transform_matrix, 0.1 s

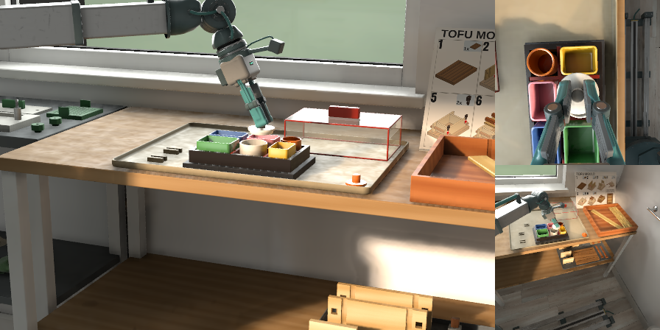R 480 -711 116, 1 -44 -90, -100 -1 0, 14. Base. Camera -1052 -1285 467, 90 36 -27, 37 -93 0
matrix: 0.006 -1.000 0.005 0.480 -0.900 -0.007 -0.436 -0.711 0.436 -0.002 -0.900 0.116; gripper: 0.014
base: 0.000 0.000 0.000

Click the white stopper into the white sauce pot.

matrix: 0.005 -1.000 0.004 0.478 -0.902 -0.007 -0.432 -0.694 0.432 -0.001 -0.902 0.101; gripper: 0.000
